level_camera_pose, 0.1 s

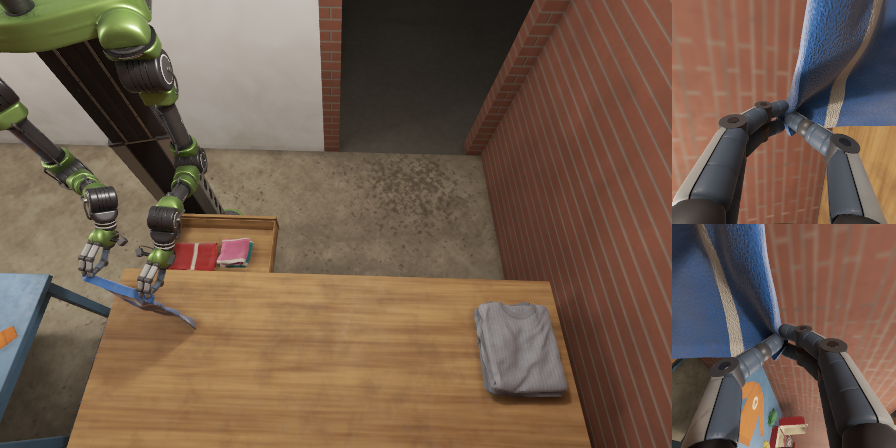R -766 1063 373, -20 18 -96, -6 -98 -17, 0, tips 0 -9 144, 12 3 147, -12 2 145. L -571 1063 305, -25 17 -95, 6 98 17, 0, tips 0 10 143, 12 -4 146, -12 -5 145. Base. Camera 2293, 0 89 46, 100 0 0
R308766343480518404494402483000t500500500i500500500m500500500 L357766326475517405506598517000t500500500i500500500m500500500 B500500500

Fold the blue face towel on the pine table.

R308761340487515402497401485000t500526485i500479488m500480489 L358761329484515402503599514000t500478487i500520489m500516491
